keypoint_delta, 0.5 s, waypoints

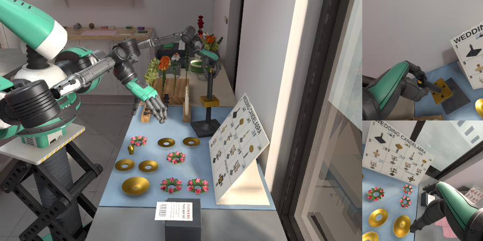R -111 449 900, 0 100 0, 94 0 -34, 96, tips 15 -12 123, 21 106 124, 4 106 125, -13 107 122, -28 104 102. L 144 444 1319, 2 100 1, -98 2 -20, 18, tips 16 -30 124, 23 -63 125, 6 -63 124, -10 -41 58, -21 -40 53. Base. Camera 743, 0 46 89, 100 -1 0

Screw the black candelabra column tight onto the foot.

R500500500 L501498508520500518476500466t500482494i499509497m499507497r500500499l500499498 B500500501
